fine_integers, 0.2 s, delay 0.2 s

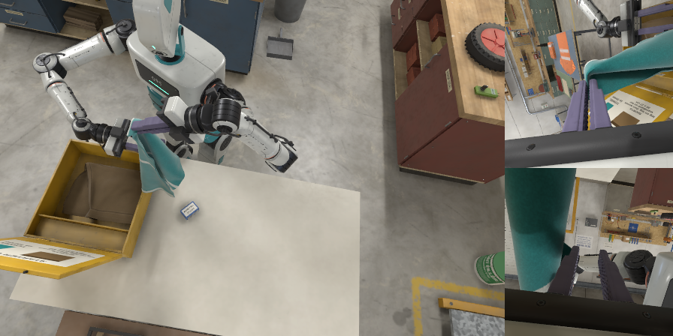R 309 149 350, -47 88 -10, -88 -47 0, 32. L 381 208 630, 41 -76 -50, -24 44 -87, 4. Base. Camera 586 634 1330, -39 -17 -90, -60 79 11
30858,14911,35049,-16554,9948,14948,3210,38113,20822,62992,-6175,24496,-14190,441,0,0,0

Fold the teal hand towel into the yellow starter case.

30849,14918,35058,-16551,9959,14950,3210,38091,20824,63002,-6148,24496,-14186,0,-1,-2,-2
